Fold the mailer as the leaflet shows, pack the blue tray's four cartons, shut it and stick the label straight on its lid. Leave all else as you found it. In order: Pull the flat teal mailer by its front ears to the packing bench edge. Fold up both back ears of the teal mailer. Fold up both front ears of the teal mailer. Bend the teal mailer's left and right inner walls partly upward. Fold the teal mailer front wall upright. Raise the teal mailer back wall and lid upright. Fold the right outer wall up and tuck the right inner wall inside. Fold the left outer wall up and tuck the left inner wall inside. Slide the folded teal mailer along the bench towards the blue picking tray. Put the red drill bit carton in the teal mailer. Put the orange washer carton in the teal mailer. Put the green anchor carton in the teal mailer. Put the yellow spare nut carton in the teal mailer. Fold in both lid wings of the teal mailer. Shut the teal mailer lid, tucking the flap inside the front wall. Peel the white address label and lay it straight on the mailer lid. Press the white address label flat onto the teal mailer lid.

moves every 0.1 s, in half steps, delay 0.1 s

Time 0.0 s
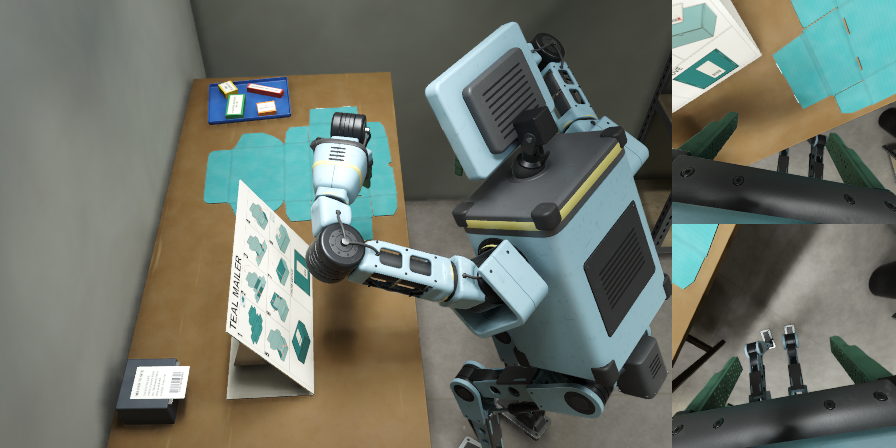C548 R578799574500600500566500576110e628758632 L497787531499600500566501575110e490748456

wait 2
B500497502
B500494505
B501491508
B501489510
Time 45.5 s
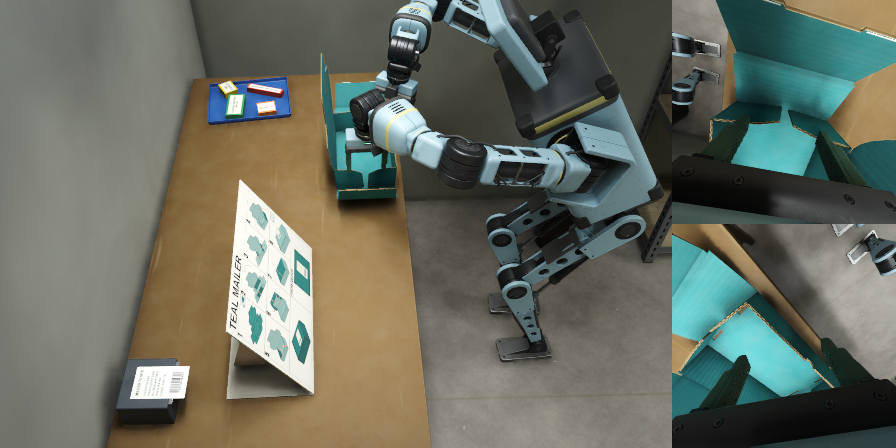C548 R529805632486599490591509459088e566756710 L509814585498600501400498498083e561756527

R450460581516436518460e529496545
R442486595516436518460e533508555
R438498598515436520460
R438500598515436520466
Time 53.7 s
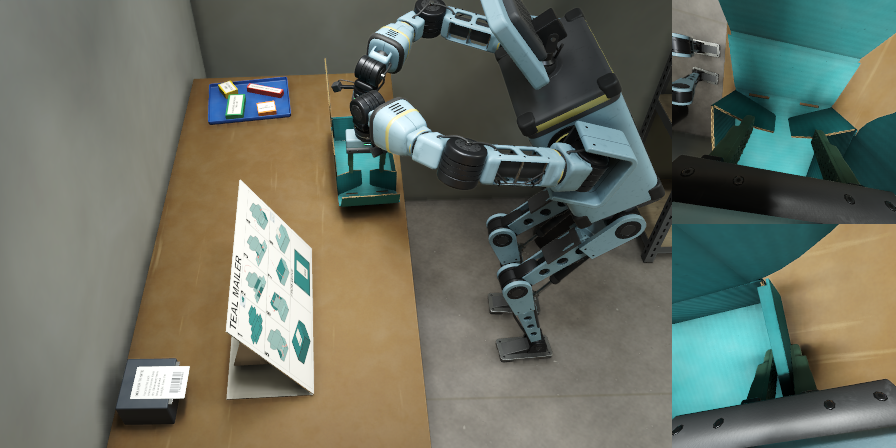C548 R503828642479597494493504600018e561770707 L509814585498600501400498498072e561757527

hold
R498512510516500498500
R498508508522500499514
R498508510532500501500
R498508508534500501500
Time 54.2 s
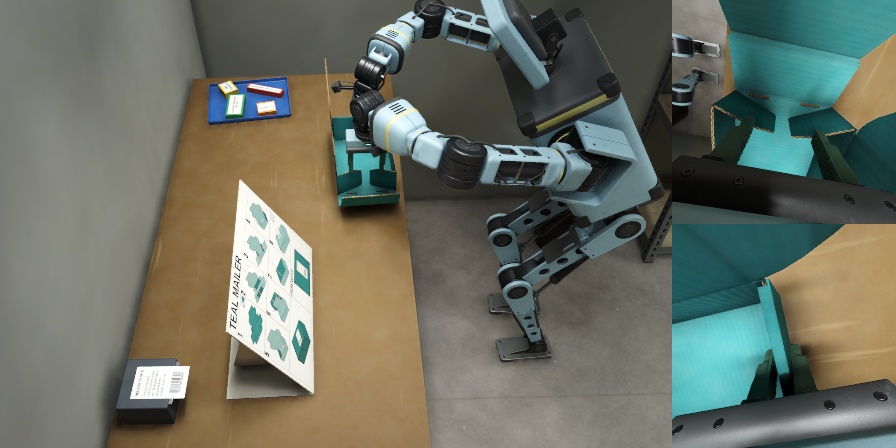C548 R503828642479598499493500600022e561769705 L509814585498600501400498498072e561757527

R496502502522500501500
R496504504508500500468
R496504504494500500500
R496502504484500500500
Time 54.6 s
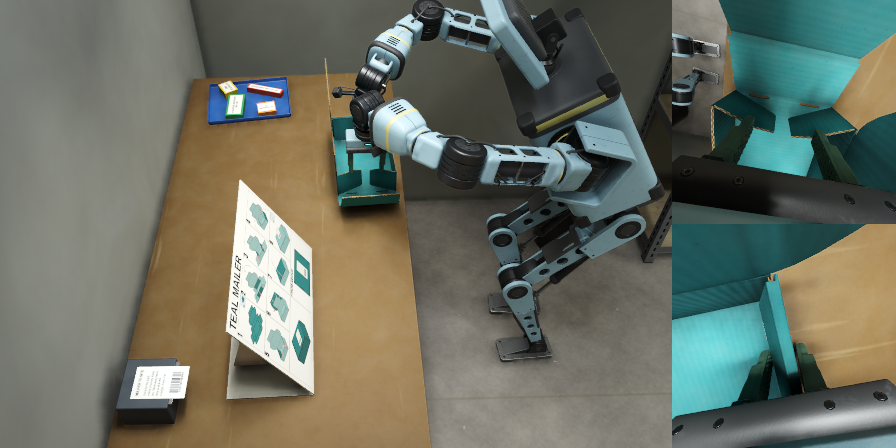C548 R503828643478597513494485599031e559767700 L509814585498600501400498498072e561757527

R498504500484500500500
R496508504490500500500
R496504506498500500500
R496502506500500500500
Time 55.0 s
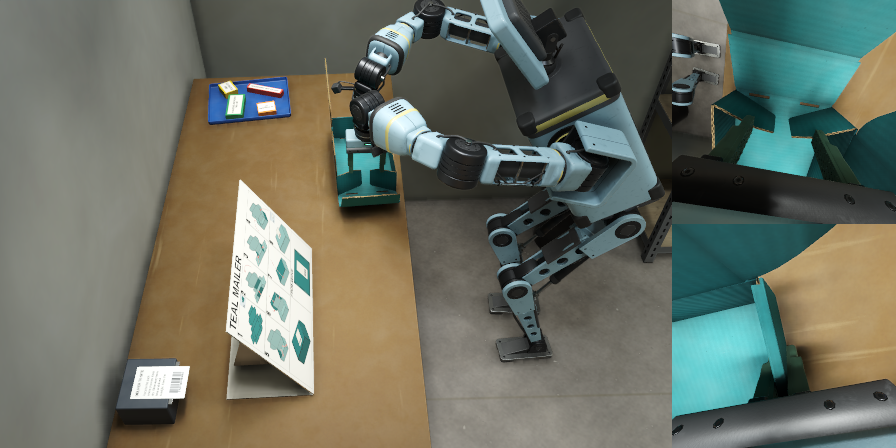C548 R503828643479598499493499600008e561770706 L509814585498600501400498498073e561756527

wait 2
R494510506500500510509
R492518506498500520500
R488524506497500532500
R488530506499500532509
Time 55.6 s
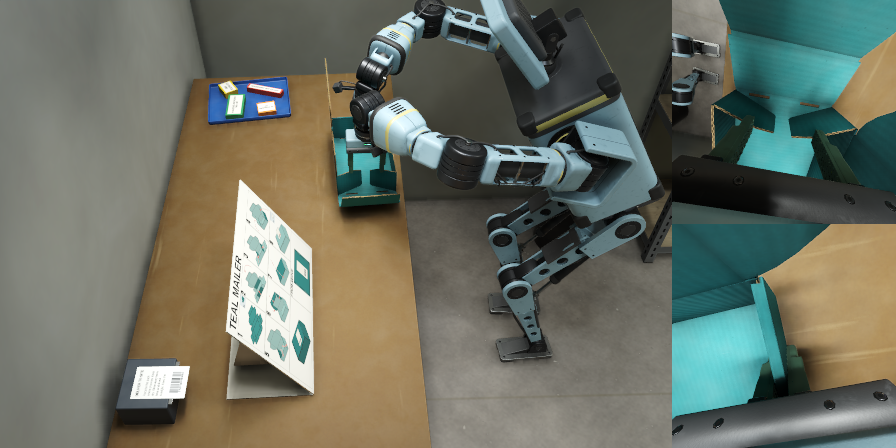C548 R503828643473596498494500600009e561770708 L509814585498600501400498498072e561757527

R492538506499500522500e509508520
R496540506500498510500e504512510
R498546506500498504500
R498552506
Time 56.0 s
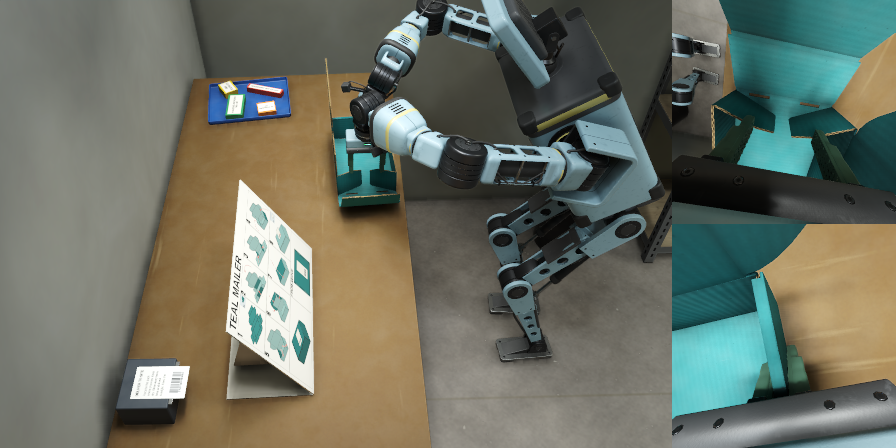C548 R501830643459591497494500600010e563770711 L509814585498600501400498498072e561756527

R498552506
hold
hold
hold
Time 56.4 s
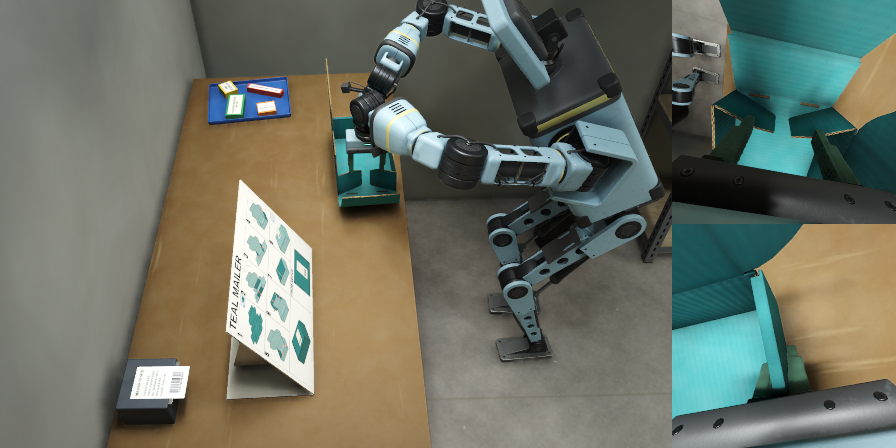C548 R501831643460592497494500600010e563770710 L509814585498600501400498498072e561757527

R496550506
R496542506500498506490 L500528494
R496526504 L500520494
R496516502 L500516490
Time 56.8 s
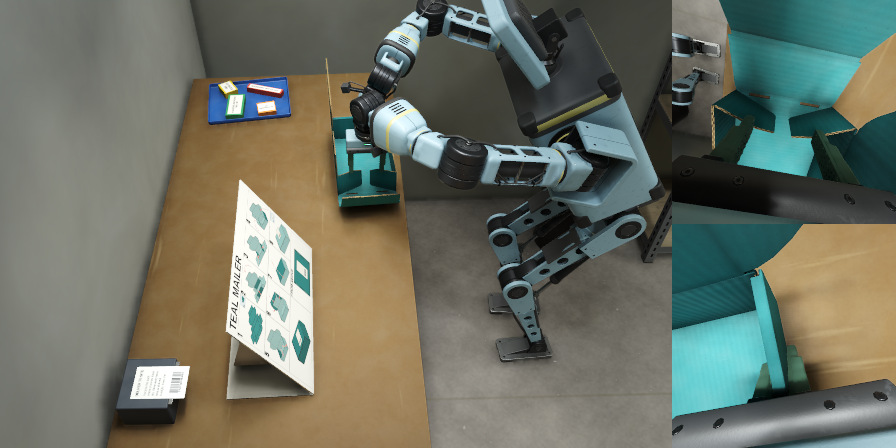C548 R501831643460592497494500600009e563770710 L509814585498600501400498498072e561757527

L500514480
R496514502 L501516470496500498496
L503516468
L503510474498500500497
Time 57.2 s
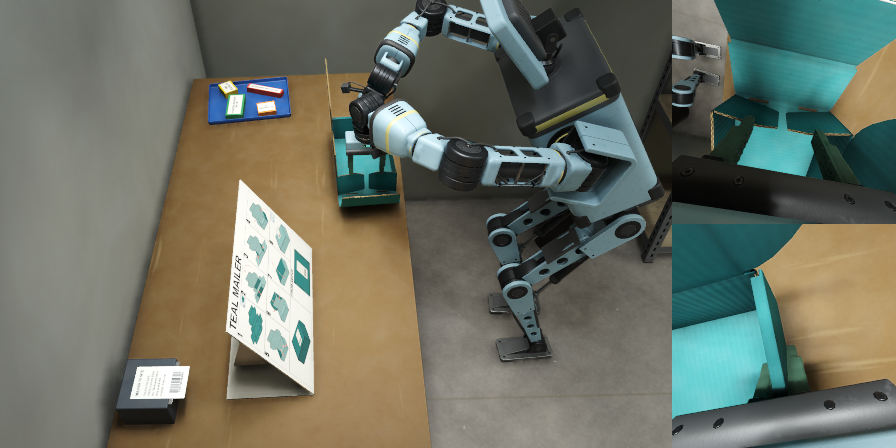C548 R501831643460592498493500600009e563770711 L509814582499600500400499498068e561757525

R496514502500500506500 L502498484
L498468488498512504500
L494422496496536514500
L494402486495552522500
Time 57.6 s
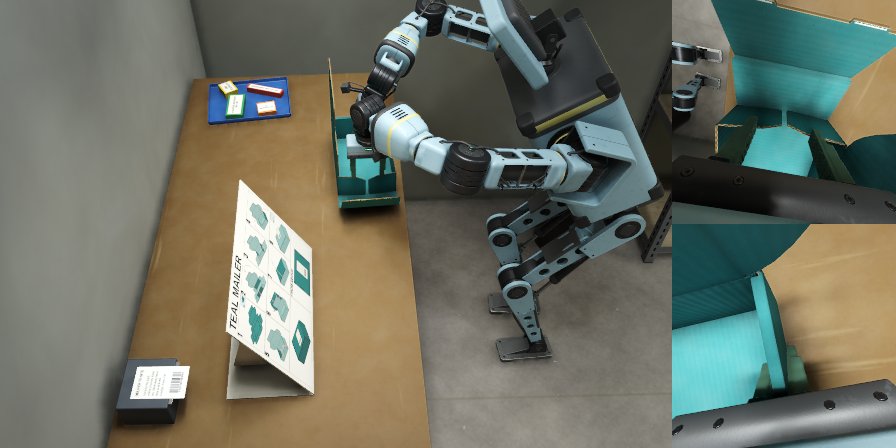C548 R501831643460592498493500600009e563770711 L510812578498600500400498501065e563755522

L493412458495558524500e535458453
L492444426495558524460
L494482404495558522460
L497512394493558522460
